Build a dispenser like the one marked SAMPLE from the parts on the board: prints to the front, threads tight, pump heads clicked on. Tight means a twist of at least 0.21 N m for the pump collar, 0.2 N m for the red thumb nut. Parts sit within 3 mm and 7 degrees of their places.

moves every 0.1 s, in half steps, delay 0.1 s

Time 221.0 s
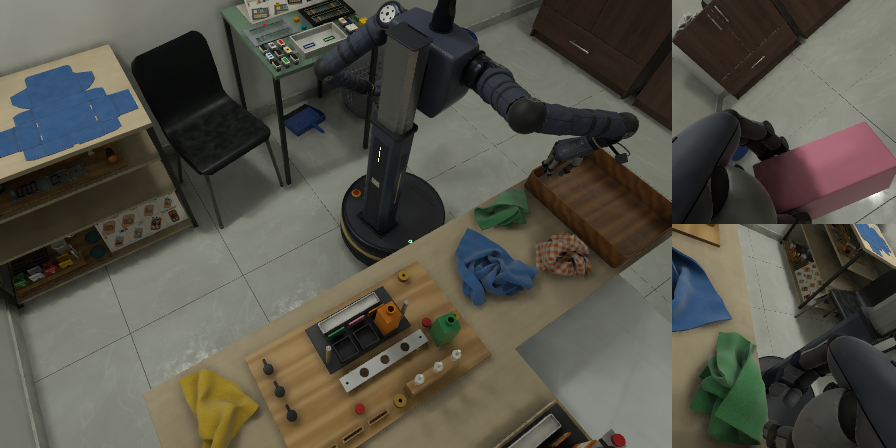C557 R677760470501600501400500507020t514529624i523565625m506564625r490540566l479539560e628696465 L568874680523597511413526458044t515484624i523425625m506425625r490457556l478459551e494781625

R503500504
R505500505 B497501499
B493501500
B486501500
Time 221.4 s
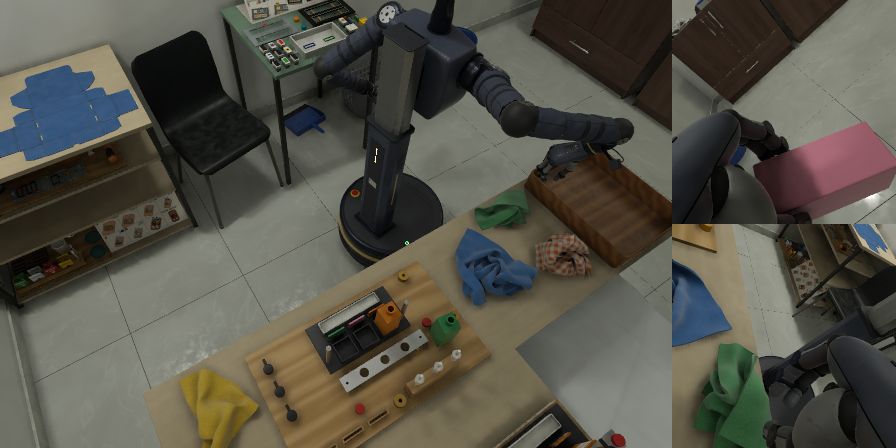C557 R672760466500600500401500510020t514529624i523565625m506564625r490540566l479539560e622696461 L569874678524597510412525461044t515484624i523425625m506425625r490457556l478459551e493781626

B479501500
B473500502
B468500504
B463500503
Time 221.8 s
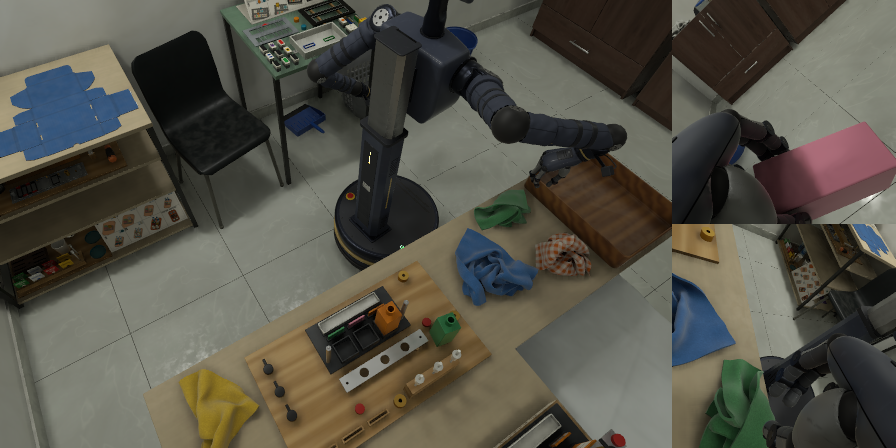C557 R663760459500600500401500511020t514529624i523565625m506564625r490540566l479539560e615696456 L562874672524597510411526461044t515484624i523425625m506425625r490457556l478459551e487781622

B458500502
B452500502
B447500502
B443500502
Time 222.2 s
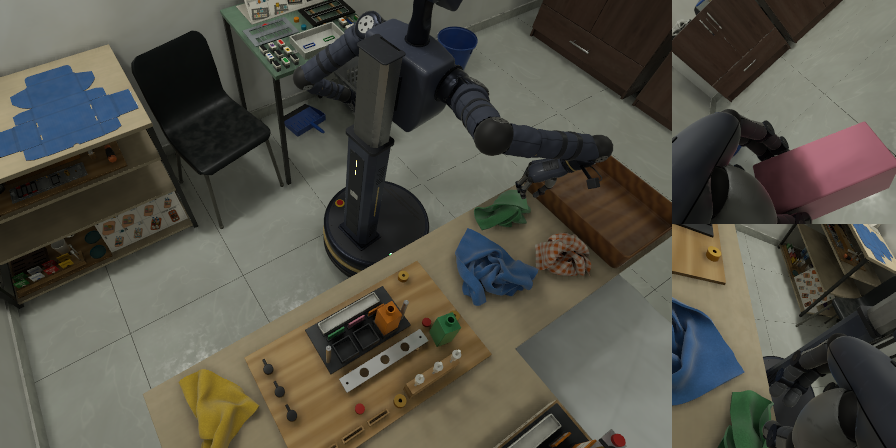C557 R649760448500600500401500511020t514529624i523565625m506564625r490540566l479539560e601696445 L547874660524597510411526461044t515484624i523425625m506425625r490457556l478459551e473781610

B440500502
B437500502
Lt503460487m500521493 B433500501
B430500501
